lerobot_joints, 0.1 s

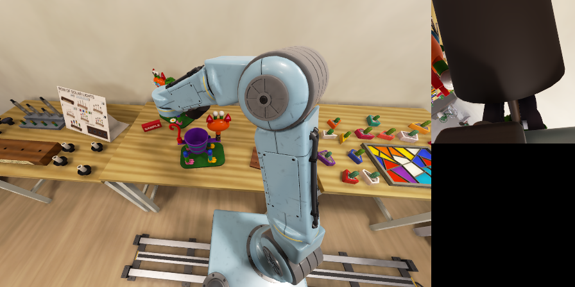R joints -33 23 22 101 -101 82 -54, 525 296 343, 79 -36 -50, 60 64 48, 14. Torso joints 512. Base. Camera 16 192 694, 63 6 -78, 10 -100 0
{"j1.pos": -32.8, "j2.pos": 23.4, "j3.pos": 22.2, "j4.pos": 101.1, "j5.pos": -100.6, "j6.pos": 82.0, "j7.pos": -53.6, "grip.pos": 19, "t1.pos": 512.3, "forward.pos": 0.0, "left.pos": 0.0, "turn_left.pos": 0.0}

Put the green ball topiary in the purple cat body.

{"j1.pos": -35.8, "j2.pos": 23.4, "j3.pos": 21.0, "j4.pos": 103.9, "j5.pos": -105.1, "j6.pos": 83.2, "j7.pos": -57.3, "grip.pos": 12, "t1.pos": 512.3, "forward.pos": 0.0, "left.pos": -0.2, "turn_left.pos": 0.0}
